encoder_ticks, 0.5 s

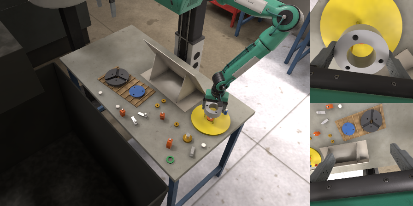R joints 90 16 -69 102 -85 111 -93, 501 5 1400, 0 0 -100, 0 -100 0, 110. L joints 53 94 -111 114 61 -37 -110, 251 547 962, 0 0 -100, 59 -81 0, 93. Torso joints 910. Base. Camera 1043 1001 2023, -42 -50 -76, -76 65 -1
3072,2229,1265,3211,1077,3308,991,110,2653,3121,783,3341,2738,1623,794,93,910,0,0,2048

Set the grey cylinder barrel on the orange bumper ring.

3072,2230,1265,3212,1077,3307,991,110,2648,3112,780,3332,2731,1631,803,83,910,0,0,2048
